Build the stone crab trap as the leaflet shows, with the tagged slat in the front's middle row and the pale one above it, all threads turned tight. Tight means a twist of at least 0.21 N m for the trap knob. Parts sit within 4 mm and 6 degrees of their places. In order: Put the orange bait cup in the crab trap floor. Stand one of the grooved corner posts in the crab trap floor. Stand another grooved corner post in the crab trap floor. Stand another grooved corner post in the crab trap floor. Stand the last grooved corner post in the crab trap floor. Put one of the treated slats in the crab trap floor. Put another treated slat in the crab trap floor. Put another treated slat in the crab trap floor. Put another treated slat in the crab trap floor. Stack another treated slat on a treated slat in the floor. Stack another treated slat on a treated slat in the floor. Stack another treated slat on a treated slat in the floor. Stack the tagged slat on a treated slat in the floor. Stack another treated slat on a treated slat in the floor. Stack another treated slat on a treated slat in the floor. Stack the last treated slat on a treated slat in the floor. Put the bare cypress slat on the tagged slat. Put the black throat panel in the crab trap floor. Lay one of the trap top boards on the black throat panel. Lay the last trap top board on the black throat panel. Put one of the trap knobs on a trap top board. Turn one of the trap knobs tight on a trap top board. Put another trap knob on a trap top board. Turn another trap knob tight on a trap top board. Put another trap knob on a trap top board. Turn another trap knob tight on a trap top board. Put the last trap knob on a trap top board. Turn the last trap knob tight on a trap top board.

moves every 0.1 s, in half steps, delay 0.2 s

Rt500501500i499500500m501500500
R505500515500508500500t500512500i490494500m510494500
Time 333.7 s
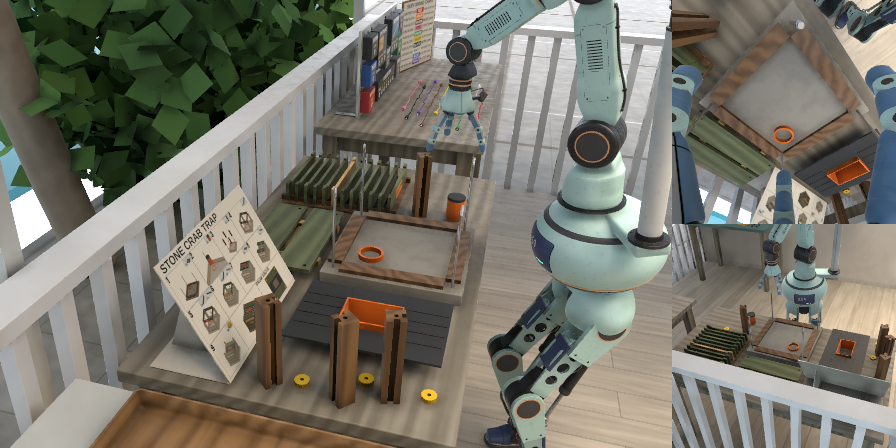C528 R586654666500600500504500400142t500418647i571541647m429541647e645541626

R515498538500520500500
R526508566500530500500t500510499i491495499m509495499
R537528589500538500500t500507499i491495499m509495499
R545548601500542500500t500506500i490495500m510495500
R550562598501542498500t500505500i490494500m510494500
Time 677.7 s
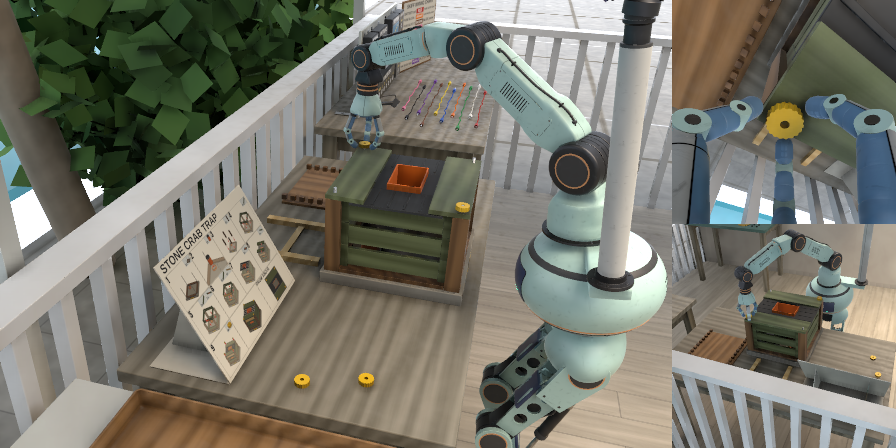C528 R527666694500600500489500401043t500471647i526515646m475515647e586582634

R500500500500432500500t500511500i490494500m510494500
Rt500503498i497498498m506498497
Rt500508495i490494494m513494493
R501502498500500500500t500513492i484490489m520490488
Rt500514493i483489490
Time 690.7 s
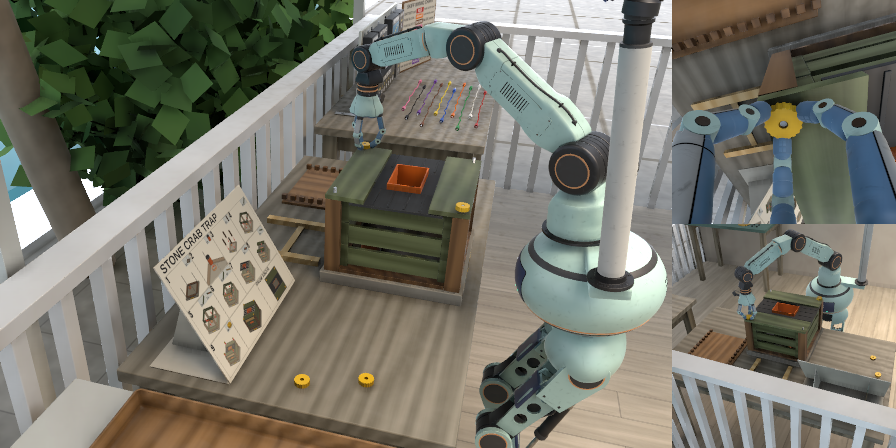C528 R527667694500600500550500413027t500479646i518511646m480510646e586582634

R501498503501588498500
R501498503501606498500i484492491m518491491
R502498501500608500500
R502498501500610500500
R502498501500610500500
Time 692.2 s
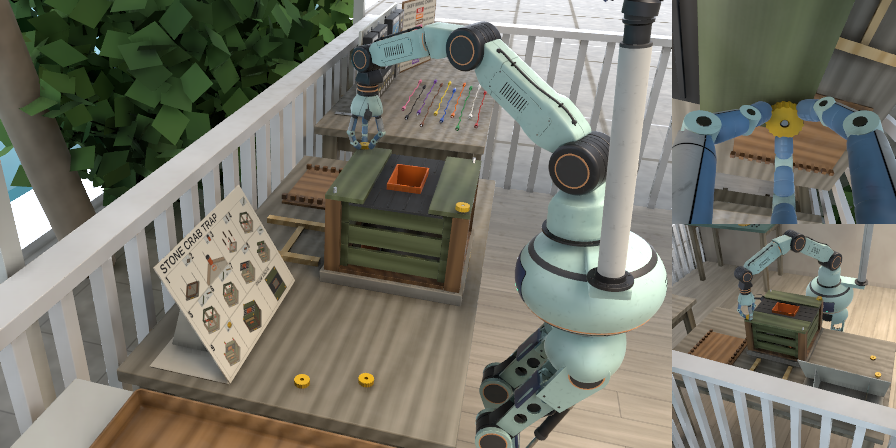C528 R527667694500600499419500559026t500479646i519510646m482510646e586582634

R502498501502608501500
R502496501500608500500i481493491
R500496500500608500500
R500496500502608501500
R501496503502608501500
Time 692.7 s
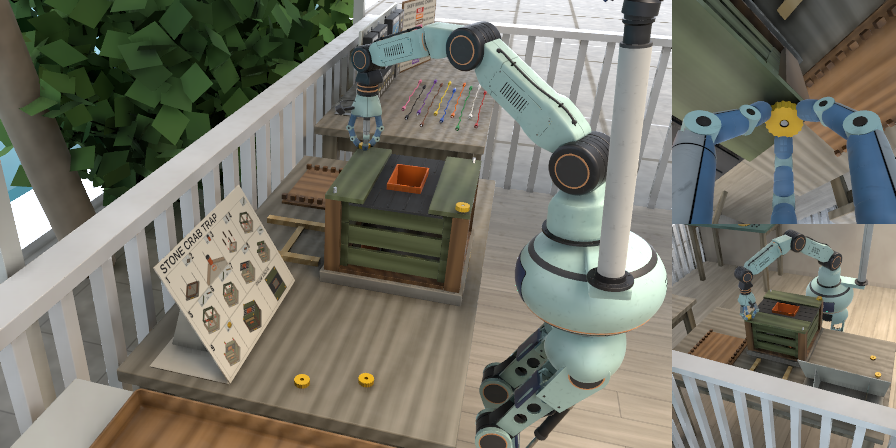C528 R527667694500600500511500599026t500479646i519510646m482510646e586582634

R501496503500604500500i481494491m515489492
R501496503500582500500
R501496503501554498500i480496491
R501496503501542498500
R501496503500540500500i479497491m513488492
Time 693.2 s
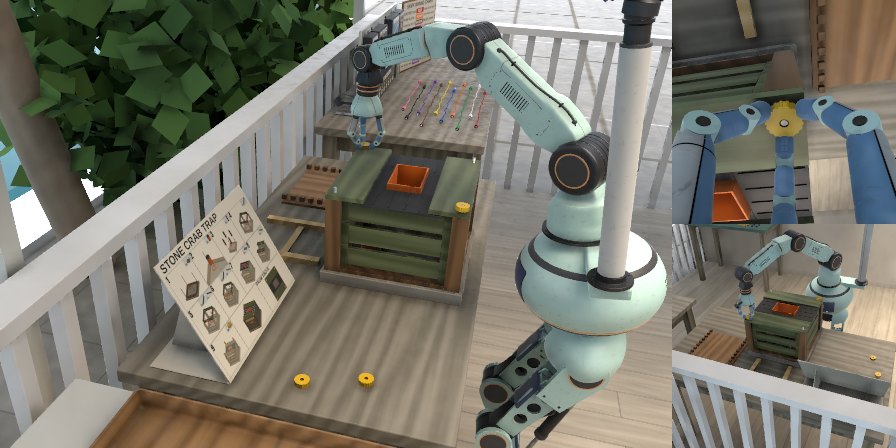C528 R527667694500600500583500556026t500479646i520508646m483511646e586582634

R501496503502530501500
R501498503502520501500
R501496503500516500500
R500496504500514500500i478498491m512487492
R500500500500498500500
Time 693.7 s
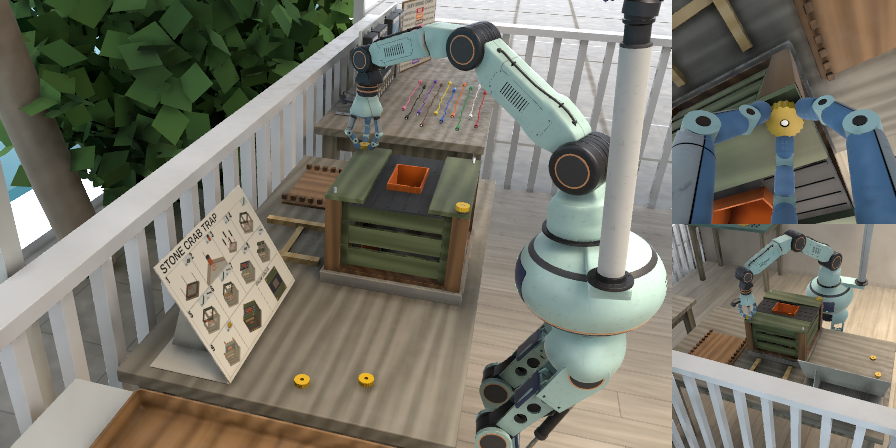C528 R527667693500600500595500531026t500479646i520508646m483511646e586582634

hold
Rt501512494i477499490m511487492
hold
hold
R502498501500486500500t501509496i482496492m510491494
R502496501500474500500t500503499i493499498m504496498
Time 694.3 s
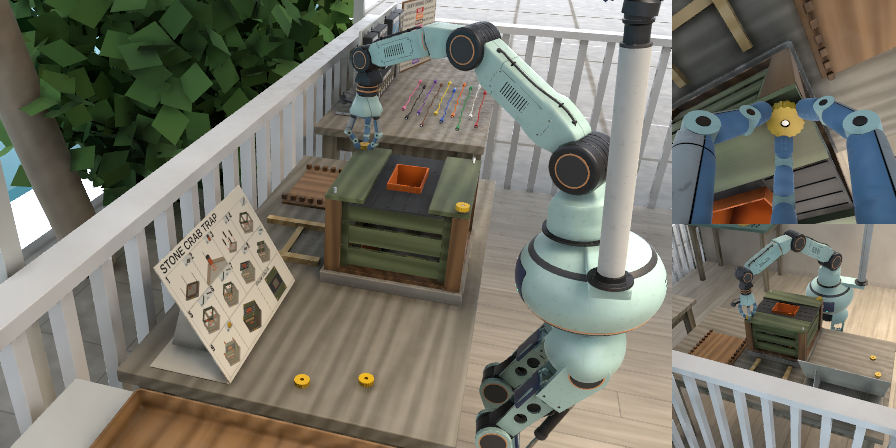C528 R527667693500600500595500531026t500479645i520509646m483510646e586582634

R502496501500482500500t500499500i501500500m500501500
R500498500500494500500t500497500i503501500m498503500
R500498500t500496500i504502500m497504500
Rt500492500i507505500m493506500
Ri505505500
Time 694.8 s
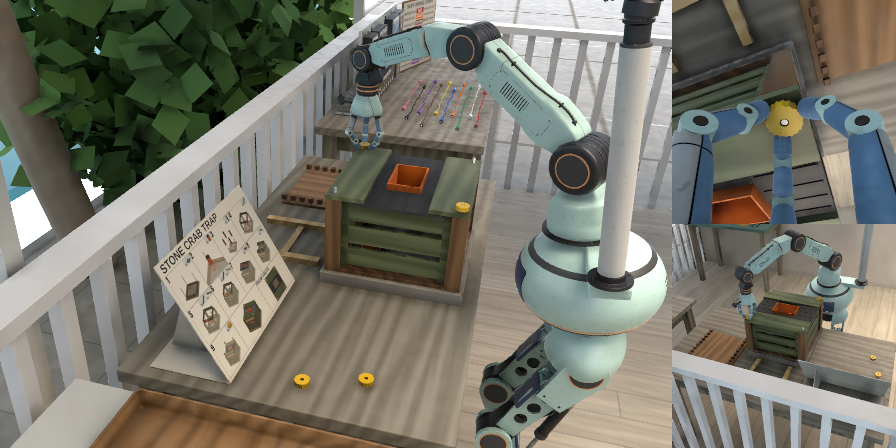C528 R527667694500600500590500543031t500476646i522510647m480511646e586582634

hold
R500494500m498501500
R500470500
R493448491500494500500
R472448455500472500500
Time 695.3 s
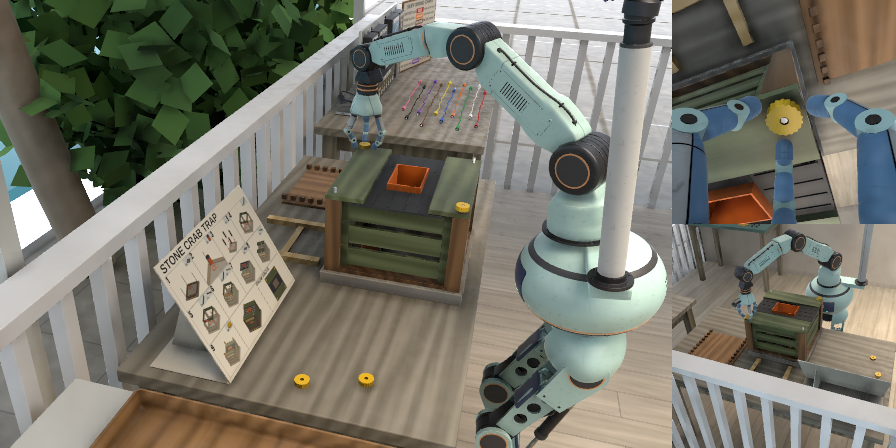C528 R527665694500600500590500543046t500469646i527515647m473516646e586582634

R451462421500450500500
R437482401500438500500
R432500393498434499500
R432510393498434499500t500500501
R431514394498434499500
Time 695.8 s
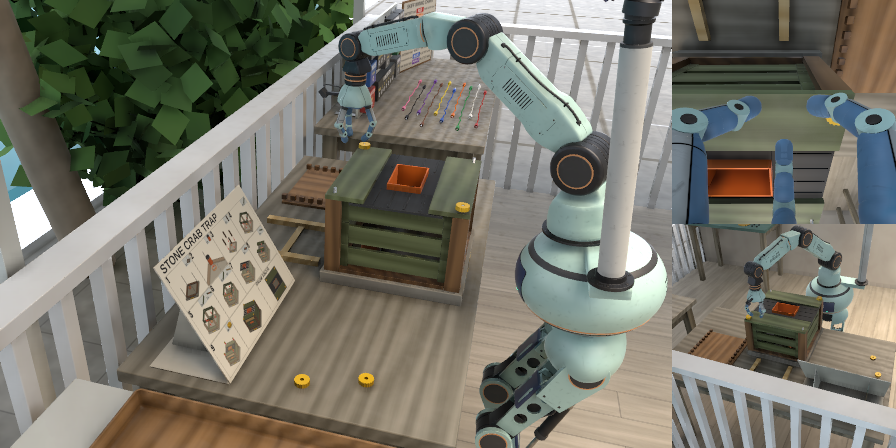C528 R516656676500600500567500574046t500469646i527516647m473516646e584576625

R432516393497434501500
R434520393497434501500
R434520393499432502500
R436520394499432502500
R441522392500432500500
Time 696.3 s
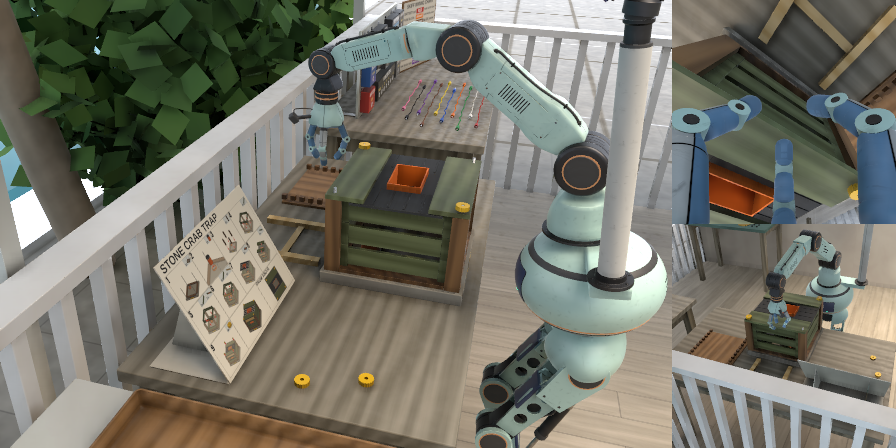C528 R497660646500600500509500600046t500469647i527516647m473516646e575578612

R447528387498432499500
R454530386497432501500
R462534382499428502500
R470536382499428502500
R478540380498428499500
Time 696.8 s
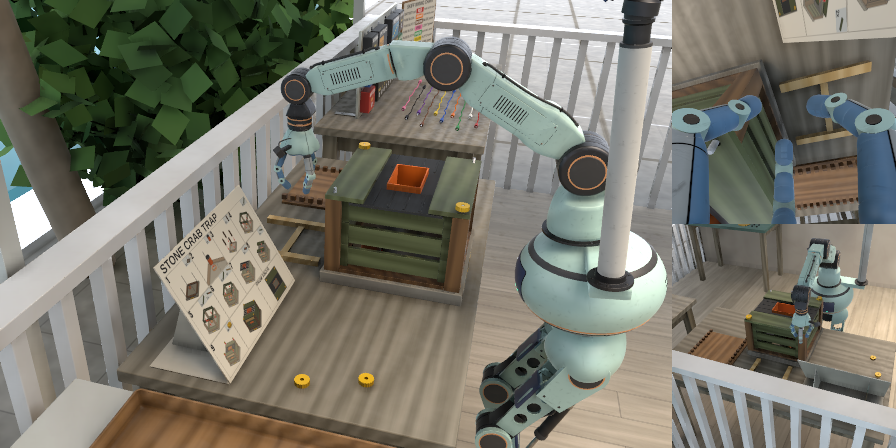C528 R482667615500600500445500584046t500469647i527516647m473516646e565584599

R486544381498430499500
R496546383499432502500
R505548382499430502500
R510550384498432499500
R517552384498432499500
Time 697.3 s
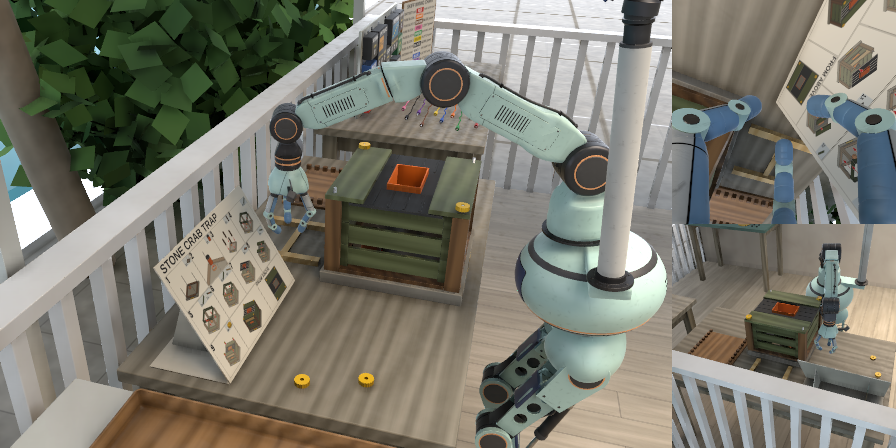C528 R478679582500600500405500531046t500469647i527516647m473516646e561589584

R519552383499432502500
R520552386499434502500
R520554388498436499500
R520554388498436499500
R520558386500434500500
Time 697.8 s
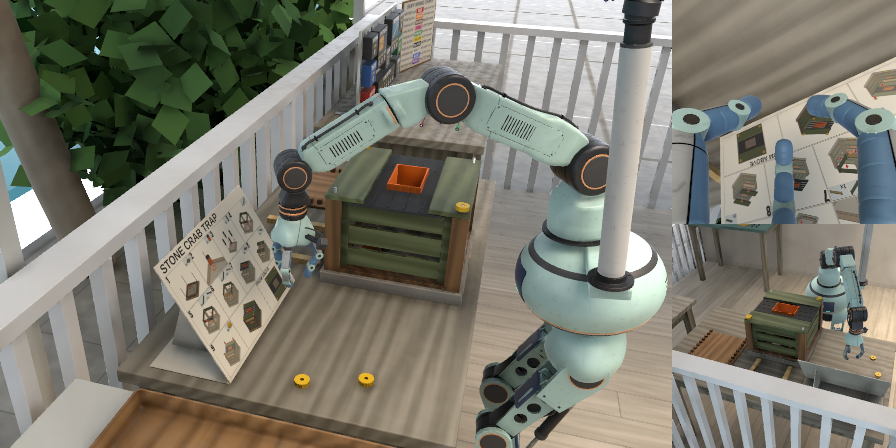C528 R483693550500600500406500467046t500469647i527516647m473516646e559593568

R519560389499436502500
R517564393497438501500
R516572401498444499500
R516576420500454500500
R509570454499472502500
